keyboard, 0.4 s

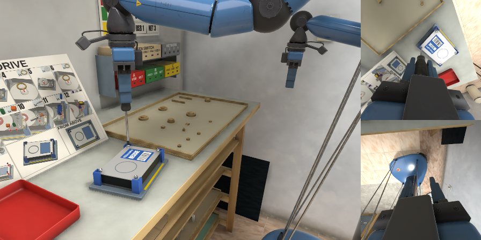R 431 209 966, -1 100 0, 39 0 92, 45. L -138 175 623, 0 100 1, 26 1 -97, 30. Base. Camera 360, 1 36 93, 100 -2 0

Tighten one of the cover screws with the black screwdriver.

L> r5 q2 x30
